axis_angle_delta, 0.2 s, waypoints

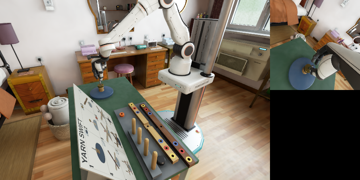R 617 -266 139, 1 -1 -100, 8 -100 1, 21, tips 22 45 175, 33 87 177, 9 87 177, -14 61 80, -31 60 73. Base. Camera 882 618 577, -47 -71 -53, -84 55 0

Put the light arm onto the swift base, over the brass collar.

position: 0.0 -0.1 0.1; gripper: 2.2; thumb: -0.1 0.0 0.1; index: 0.1 -0.1 0.1; middle: 0.0 -0.1 0.1; ring: 0.0 -0.4 1.5; little: 0.1 -0.4 1.2
base: 0.0 -0.1 0.0
